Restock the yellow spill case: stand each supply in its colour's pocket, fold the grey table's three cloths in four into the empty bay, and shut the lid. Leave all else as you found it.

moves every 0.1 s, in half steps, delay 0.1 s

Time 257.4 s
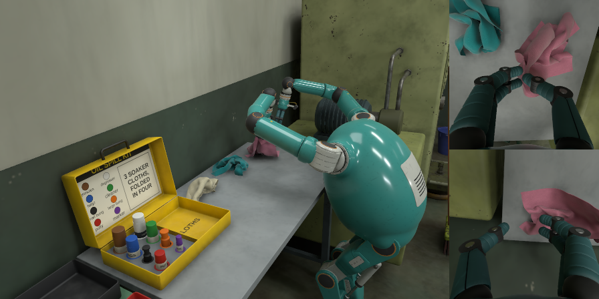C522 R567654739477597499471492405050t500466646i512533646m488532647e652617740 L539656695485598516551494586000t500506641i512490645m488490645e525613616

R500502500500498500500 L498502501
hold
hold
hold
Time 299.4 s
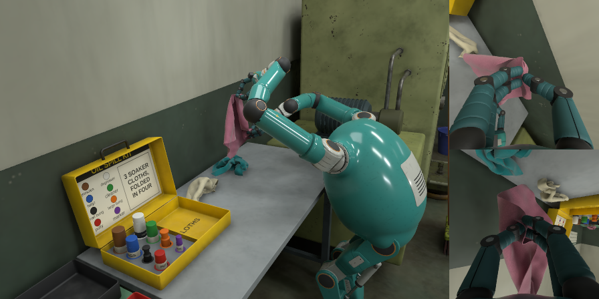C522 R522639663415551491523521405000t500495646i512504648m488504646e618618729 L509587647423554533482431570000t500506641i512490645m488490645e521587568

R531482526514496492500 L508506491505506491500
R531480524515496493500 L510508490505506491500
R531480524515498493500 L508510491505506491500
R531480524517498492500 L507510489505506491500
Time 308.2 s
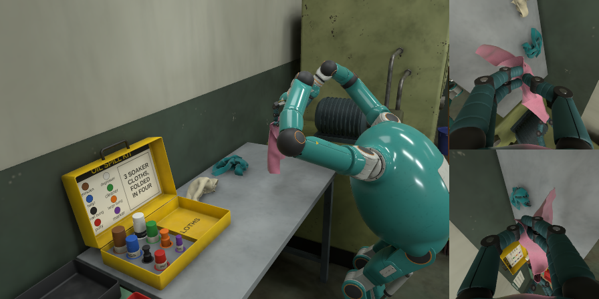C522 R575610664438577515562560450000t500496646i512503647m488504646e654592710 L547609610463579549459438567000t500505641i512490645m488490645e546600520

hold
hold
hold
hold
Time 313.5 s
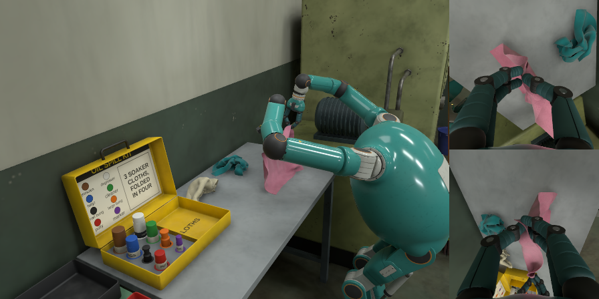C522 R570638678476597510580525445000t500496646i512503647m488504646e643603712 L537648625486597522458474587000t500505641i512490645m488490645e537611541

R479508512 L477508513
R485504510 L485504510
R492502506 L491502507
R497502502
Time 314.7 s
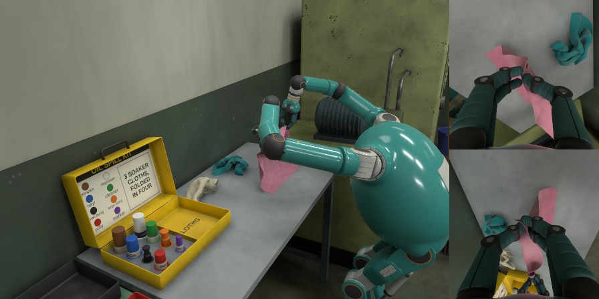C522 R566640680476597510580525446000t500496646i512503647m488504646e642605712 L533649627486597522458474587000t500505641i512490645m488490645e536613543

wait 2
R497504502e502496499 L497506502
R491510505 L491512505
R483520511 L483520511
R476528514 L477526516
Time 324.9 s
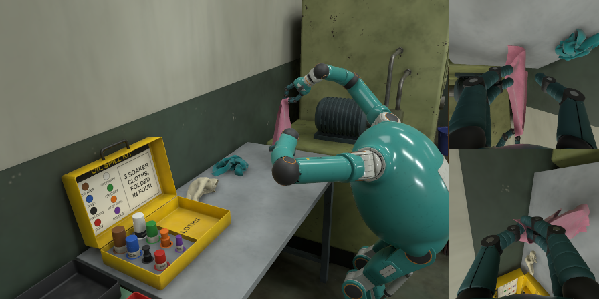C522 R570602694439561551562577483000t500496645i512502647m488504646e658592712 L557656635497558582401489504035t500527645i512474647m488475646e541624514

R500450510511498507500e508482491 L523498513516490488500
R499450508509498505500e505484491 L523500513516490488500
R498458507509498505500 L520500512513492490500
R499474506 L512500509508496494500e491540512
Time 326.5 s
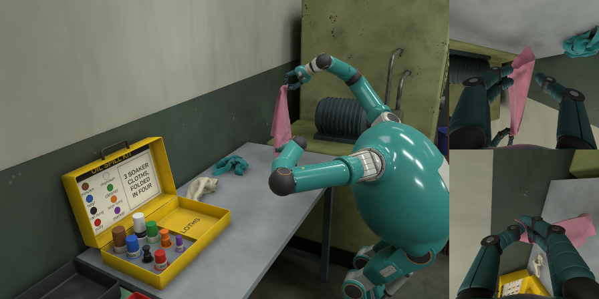C522 R569589696435553555558581491000t500496645i512502647m488504646e659588710 L563656638495547588400500495035t500527645i512474647m488475646e539634517

hold
hold
hold
hold
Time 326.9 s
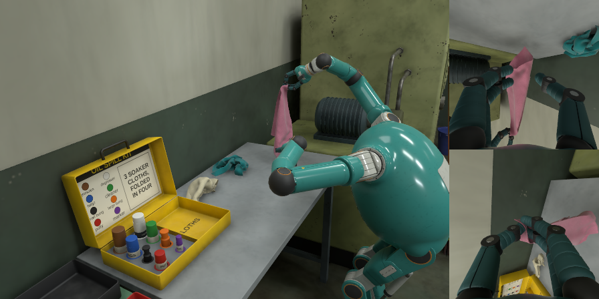C522 R569589696435553555558581491000t500496645i512502647m488504646e659588710 L563656638495547588400500495035t500527645i512474647m488475646e539634517

hold
hold
hold
hold
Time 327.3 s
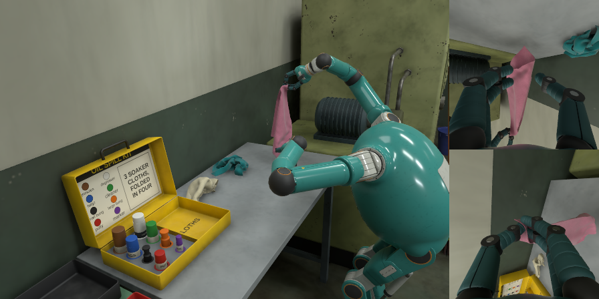C522 R569589696435553555558581491000t500496645i512502647m488504646e659588710 L563656638495547588400500495035t500527645i512474647m488475646e539634517

hold
hold
hold
hold
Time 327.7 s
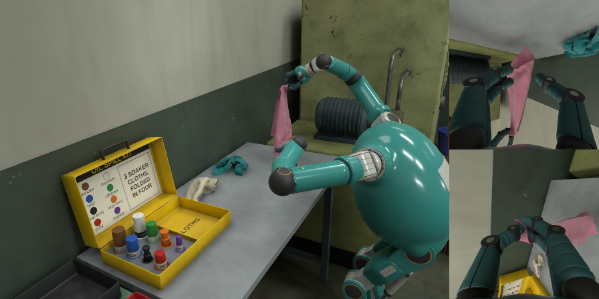C522 R569589696435553555558581491000t500496645i512502647m488504646e659588710 L563656638495547588400500495035t500527645i512474647m488475646e539634517

hold
hold
hold
hold
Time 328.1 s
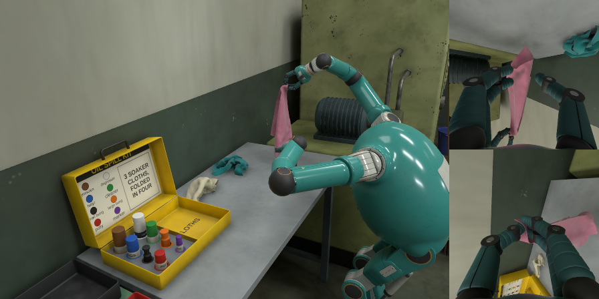C522 R569589696435553555558581491000t500496645i512502647m488504646e659588710 L563656638495547588400500495035t500527645i512474647m488475646e539634517

hold
hold
hold
hold
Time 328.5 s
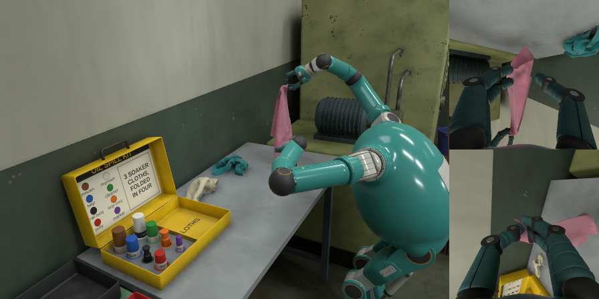C522 R569589696435553555558581491000t500496645i512502647m488504646e659588710 L563656638495547588400500495035t500527645i512474647m488475646e539634517

hold
hold
hold
hold
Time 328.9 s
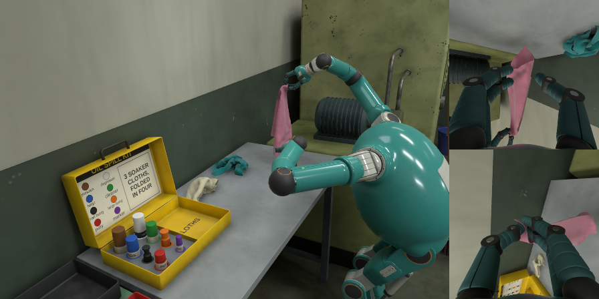C522 R569589696435553555558581491000t500496645i512502647m488504646e659588710 L563656638495547588400500495035t500527645i512474647m488475646e539634517

hold
hold
hold
hold
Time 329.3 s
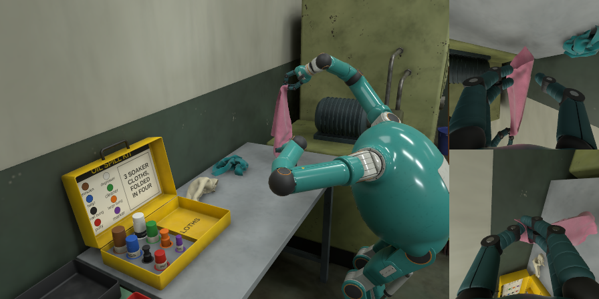C522 R569589696435553555558581491000t500496645i512502647m488504646e659588710 L563656638495547588400500495035t500527645i512474647m488475646e539634517

hold
hold
hold
hold
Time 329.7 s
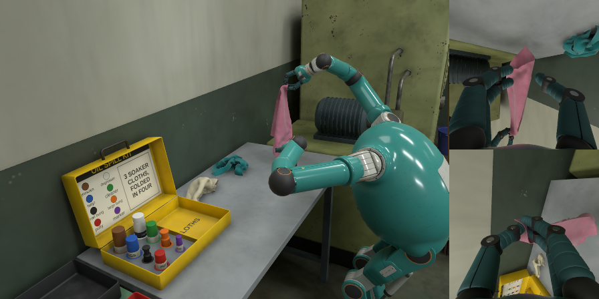C522 R569589696435553555558581491000t500496645i512502647m488504646e659588710 L563656638495547588400500495035t500527645i512474647m488475646e539634517

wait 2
R500500500496502501500
R502500499490506503500
R500500497484510502500
R500500497480514503500
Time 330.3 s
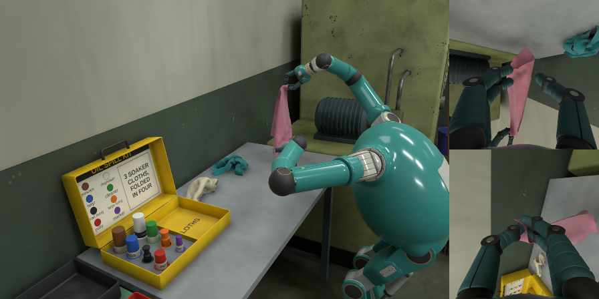C522 R570589696437556554557581483000t500496645i512502647m488504646e658588709 L563656638495547588400500495035t500527645i512474647m488475646e539634517

R500500497477518506500
R500498497472518507500
R500500497469520506500
R500500497469520506500
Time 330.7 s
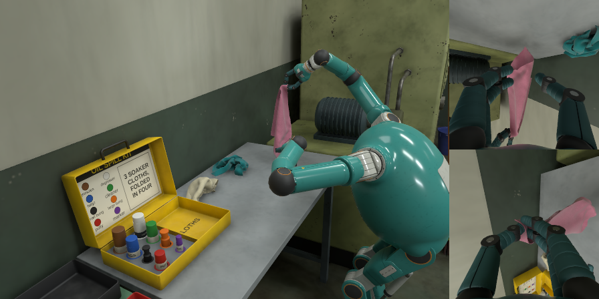C522 R570589696441563550550578462000t500496645i512502647m488503646e656588708 L563656638495547588400500495035t500527645i512474647m488475646e539634517

R499500496472520507500
R500500497472520507500
R500500497469520506500
R500500497469520506500
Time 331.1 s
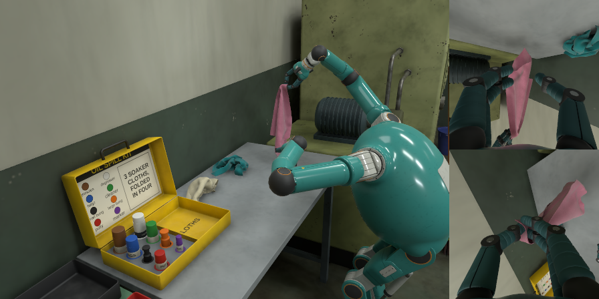C522 R570590695444571544539569439000t500496645i512502647m488503646e653587707 L563656638495547588400500495035t500527645i512474647m488475646e539634517

R500502497469520506500
R500502497471520505500
R500500497472520507500e502498499
R500498497471520508500
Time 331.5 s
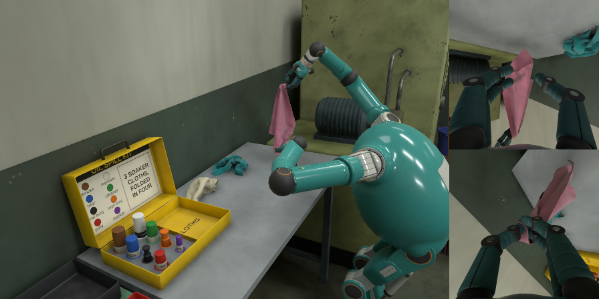C522 R570590694447577535525554420000t500497645i512502647m488503645e653588707 L563656638495547588400500495035t500527645i512474647m488475646e539634517

R502498499471520508500
R500500500472522507500
R500502500475526504500
R500502497478528505500
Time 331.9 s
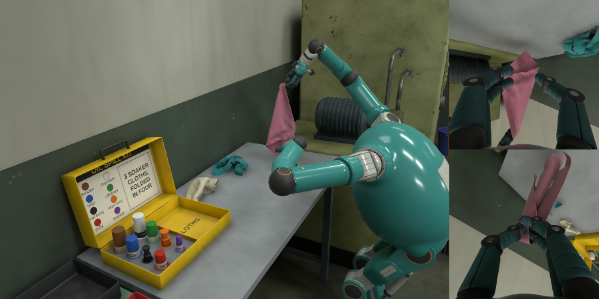C522 R570590693448581527508536407000t500497645i512502647m488503645e652588707 L563656638495547588400500495035t500527645i512474647m488475646e539634517

R502500496479528506500
R500500497479528506500
R499500498478530505500
R499500498478530505500
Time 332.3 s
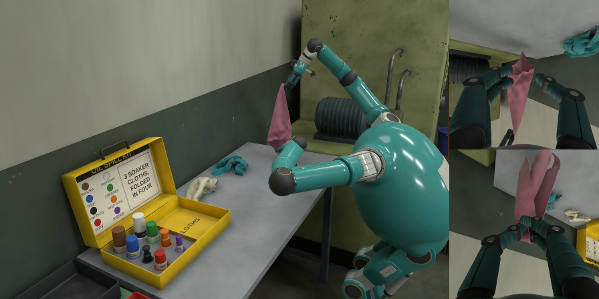C522 R570590693450583524486520403000t500498645i512501646m488503646e651588706 L563656638495547588400500495035t500527645i512474647m488475646e539634517

R500500497479528506500
R502500499479528506500e503494498
R502500499479530506500
R502500499481530505500
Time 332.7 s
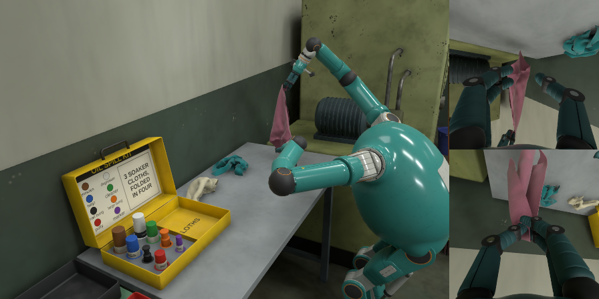C522 R570590692452585521462501408000t500498644i512501646m488504646e651587706 L562656638495547588400500495035t500527645i512474647m488475646e539634517

R500502497478528505500
R500500497478528505500
R502498496478530505500
R500498497478530505500
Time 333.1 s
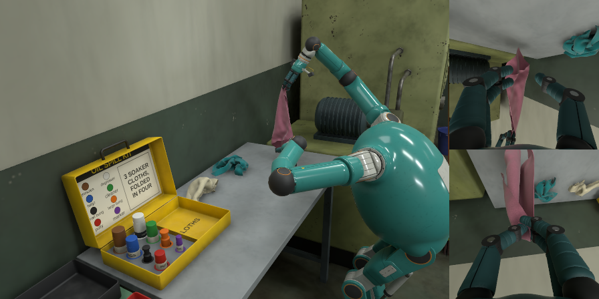C522 R570591692453586518445487418000t500498644i512501646m488503646e651588706 L563656638495547588400500495035t500527645i512474647m488475646e539634517

R500500500481530505500
R501500502482530506500
R503500500481530505500
R500500500481530505500
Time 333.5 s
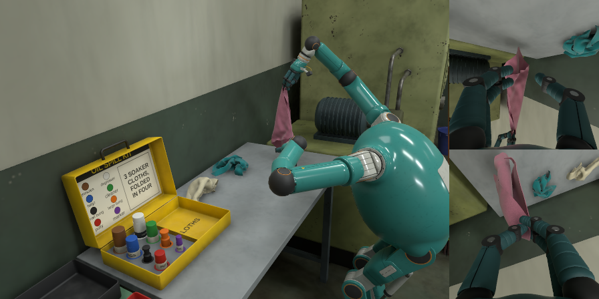C522 R570591692453587516429473435000t500498644i512501646m488504646e651588706 L563656638495547588400500495035t500527645i512474647m488475646e539634517

R500500500481530505500e506496501
R500500500481530505500
R500498500481530508500
R500500500481530508500
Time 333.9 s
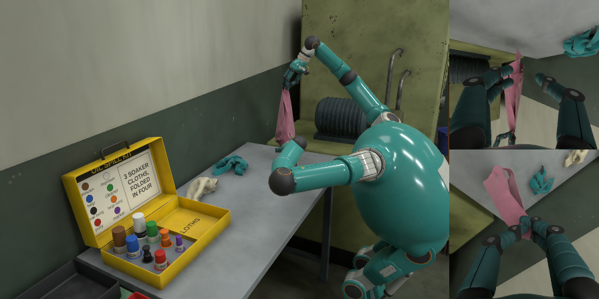C522 R571591691453587514417462458000t500499644i512500646m488504647e651587706 L563656638495547588400500495035t500527645i512474647m488475646e539634517

R500500500482530506500
R500500500481530505500
R500500500481530505500
R501500502481528505500
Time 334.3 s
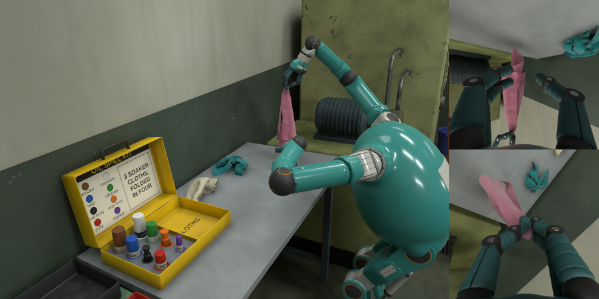C522 R570591691452587512413454484000t500499644i512500646m488504647e652588707 L563656638495547588400500495035t500527645i512474647m488475646e539634517

R501500502484526505500t500528480
R500498500487522506500
R500500500490516503500
R500500500493510501500
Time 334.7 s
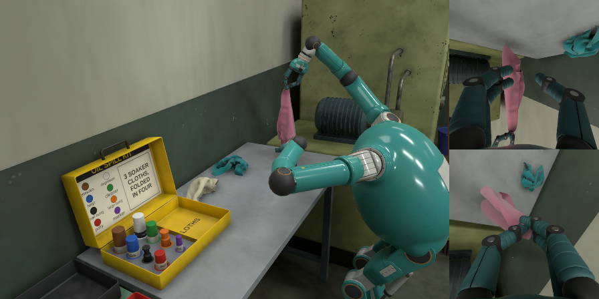C522 R571591691451586510413450506000t500499644i512500646m488504647e652588707 L563656638495547588400500495035t500527645i512474647m488475646e539634517

hold
hold
hold
hold
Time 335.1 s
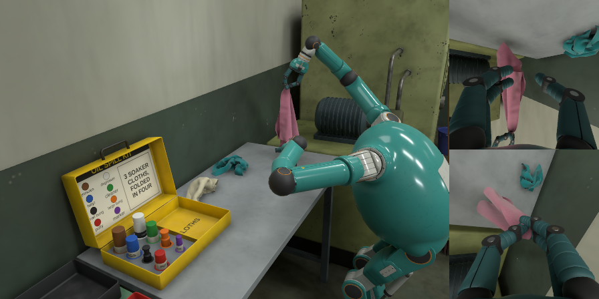C522 R571591692451587510414450509000t500499644i512500646m488504647e652588707 L563656638495547588400500495035t500527645i512474647m488475646e539634517

hold
hold
hold
hold
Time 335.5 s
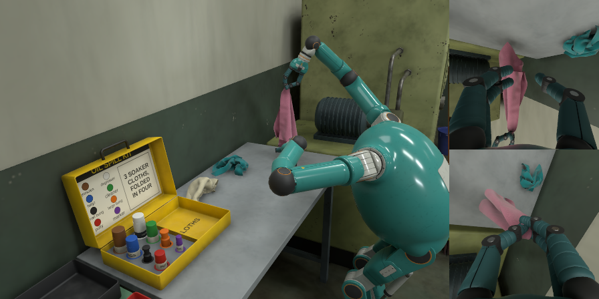C522 R571591692451587510414450509000t500499644i512500646m488504647e652588707 L563656638495547588400500495035t500527645i512474647m488475646e539634517

hold
hold
hold
hold
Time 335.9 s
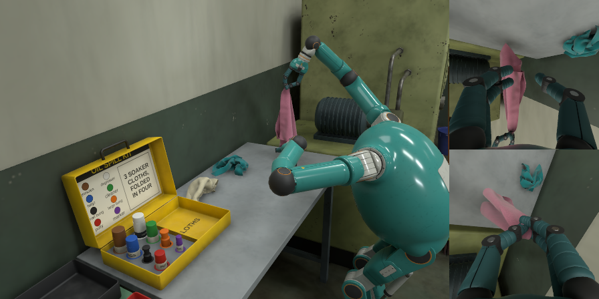C522 R571591692451587510414450509000t500499644i512500646m488504647e652588707 L563656638495547588400500495035t500527645i512474647m488475646e539634517

hold
hold
hold
hold
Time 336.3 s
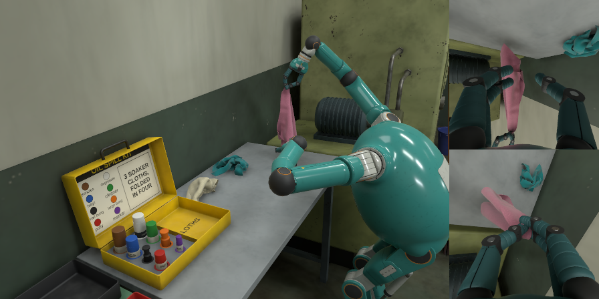C522 R571591692451587510414450509000t500499644i512500646m488504647e652588707 L563656638495547588400500495035t500527645i512474647m488475646e539634517

hold
hold
hold
hold
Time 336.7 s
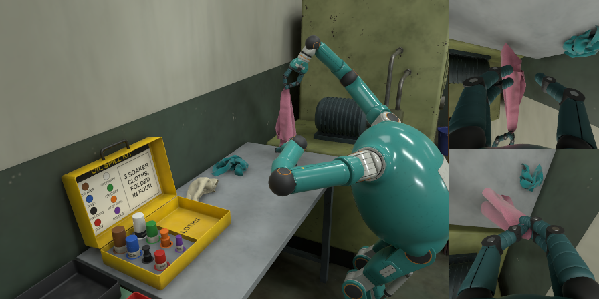C522 R571591692451587510414450509000t500499644i512500646m488504647e652588707 L563656638495547588400500495035t500527645i512474647m488475646e539634517

hold
hold
hold
hold
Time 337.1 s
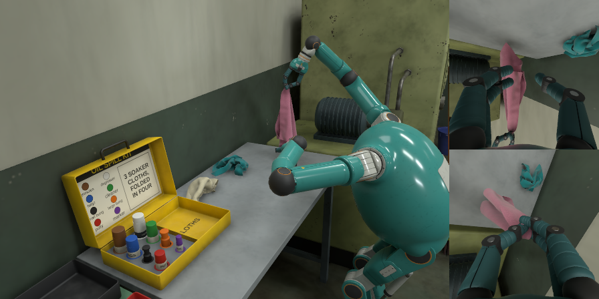C522 R571591692451587510414450509000t500499644i512500646m488504647e652588707 L563656638495547588400500495035t500527645i512474647m488475646e539634517

hold
hold
hold
hold
